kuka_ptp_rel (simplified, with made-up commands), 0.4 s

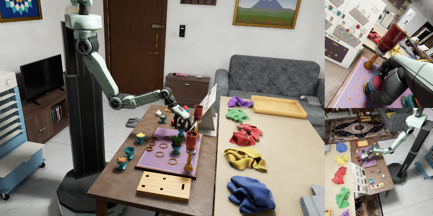R joints -48 23 90 -7 -77 10, 513 479 869, 0 -1 -100, 80 60 -1, 52, tips 19 18 149, 31 90 150, 8 90 150, -13 51 67. Torso joints 645. Base. Camera 1737 -414 1642, -79 47 -39, 50 87 5

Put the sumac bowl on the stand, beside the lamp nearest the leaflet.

PTP_REL {A1 0.08, A2 -0.27, A3 -0.03, A4 0.14, A5 0.72, A6 0.06}
GRIP(37.6)
